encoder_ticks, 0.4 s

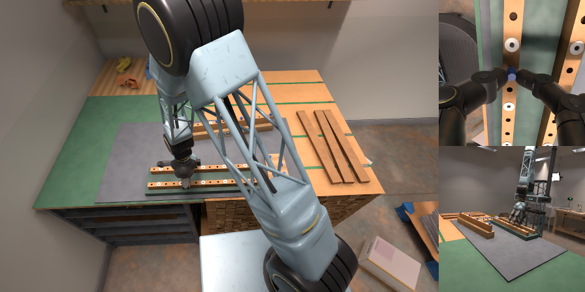R joints -37 37 -4 127 9 16 29, 477 284 99, 0 1 -100, 100 -7 0, 8, tips 0 -17 176, 30 94 176, 0 14 178, -30 99 175. Torso joints 727. Camera 14 195 939, 60 -7 -80, -11 -99 0
1622,2471,2005,3493,2155,2227,2380,8,0,-17,176,30,94,176,0,14,178,-30,99,175,727

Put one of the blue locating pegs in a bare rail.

1623,2474,2006,3493,2156,2225,2380,0,0,-11,174,30,95,176,0,3,173,-30,98,175,727
